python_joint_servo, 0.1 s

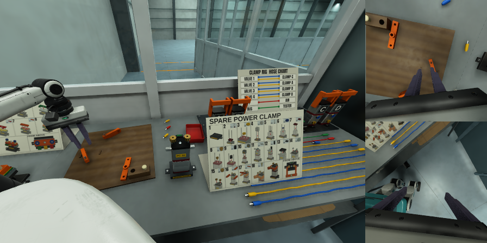R joints 144 76 -101 128 -52 113 -120, 260 -310 327, 0 0 -100, 0 -100 0, 128. L joints 99 115 -95 93 87 -93 -132, 212 656 116, 0 -1 -100, -93 36 -1, 29. Torso joints 375. Base. Head 36 36. Camera 141 52 539, 65 48 -59, 59 -81 0
right.servo_j([2.519, 1.318, -1.757, 2.239, -0.899, 1.977, -2.099])
right.gripper.move(0.128)
left.servo_j([1.721, 2.002, -1.660, 1.629, 1.522, -1.624, -2.306])
left.gripper.move(0.029)
torso.move(0.375)
base.move(0.000, 0.000, 0.000)
head.move(0.629, 0.630)

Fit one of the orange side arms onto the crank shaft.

right.servo_j([2.519, 1.317, -1.758, 2.238, -0.900, 1.977, -2.099])
left.servo_j([1.706, 2.005, -1.712, 1.520, 1.516, -1.545, -2.276])
head.move(0.629, 0.631)
